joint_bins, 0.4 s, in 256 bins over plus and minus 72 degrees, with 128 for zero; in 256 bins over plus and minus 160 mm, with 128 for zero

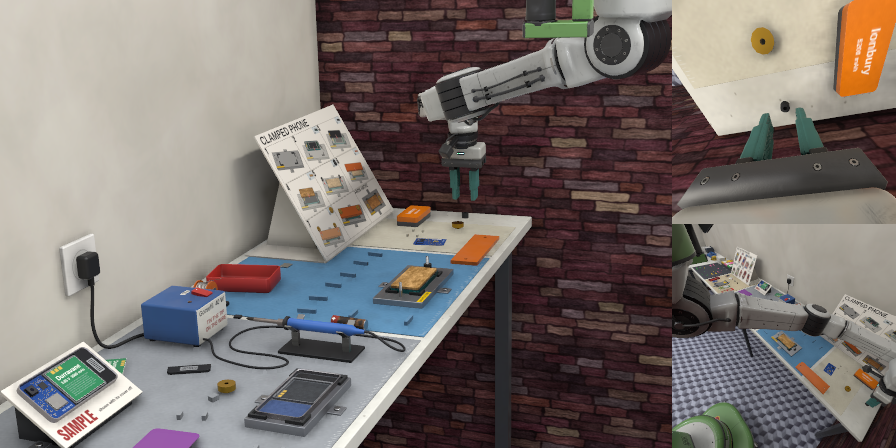R joints 21 72 87 49 -76 -75 22, 729 -495 881, 0 -10 -99, 100 -4 0, 34. Torso joints 483. Base. Camera 195 1702 1448, 35 -90 -27, -93 -36 -4

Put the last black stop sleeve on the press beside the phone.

128 128 128 128 128 128 129 91 128 128 128 128
